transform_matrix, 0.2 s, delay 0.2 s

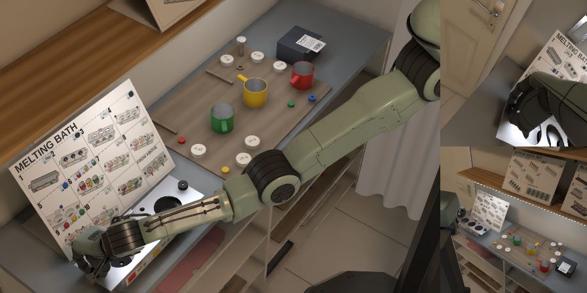R 818 228 75, 0 0 -100, 78 -63 0, 14, tips 12 40 147, 31 73 148, 5 72 148, -14 52 67. Base. Camera 480 1080 1422, 3 -69 -72, -100 -4 0
matrix: 0.630 0.777 -0.002 0.818 0.777 -0.630 -0.003 0.228 -0.003 0.001 -1.000 0.075; gripper: 0.014; thumb: 0.012 0.040 0.147; index: 0.031 0.073 0.148; middle: 0.005 0.072 0.148; ring: -0.014 0.052 0.067
base: 0.000 0.000 0.000

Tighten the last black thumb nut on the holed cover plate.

matrix: 0.630 0.777 -0.001 0.821 0.777 -0.630 -0.003 0.227 -0.003 0.001 -1.000 0.076; gripper: 0.016; thumb: 0.011 0.039 0.147; index: 0.030 0.073 0.149; middle: 0.007 0.074 0.149; ring: -0.014 0.051 0.067
base: 0.000 0.000 -0.001
